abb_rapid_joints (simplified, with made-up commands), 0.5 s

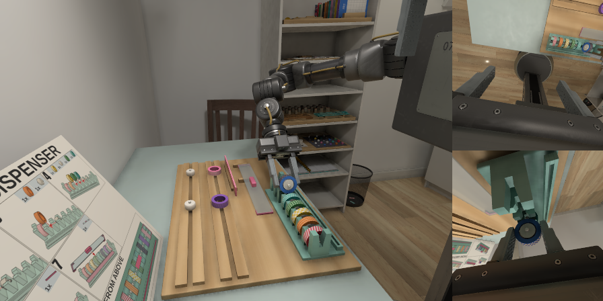R joints 74 49 -86 120 -46 7 64, 432 -111 82, -5 73 -68, -100 -7 0, 44. L joints 157 25 -117 123 -60 53 -173, 365 174 391, 0 0 -100, 0 -100 0, 110. Torso joints 704. Camera 607 422 389, -4 -93 -37, -100 6 -4
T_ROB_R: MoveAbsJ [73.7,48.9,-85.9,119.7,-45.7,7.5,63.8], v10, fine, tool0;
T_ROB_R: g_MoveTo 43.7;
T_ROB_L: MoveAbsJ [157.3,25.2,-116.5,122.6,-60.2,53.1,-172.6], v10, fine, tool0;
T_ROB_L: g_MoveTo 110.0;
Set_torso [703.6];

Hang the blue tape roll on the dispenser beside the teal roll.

T_ROB_R: MoveAbsJ [73.0,49.2,-86.0,119.2,-45.4,7.5,62.6], v20, fine, tool0;
T_ROB_R: g_MoveTo 30.1;
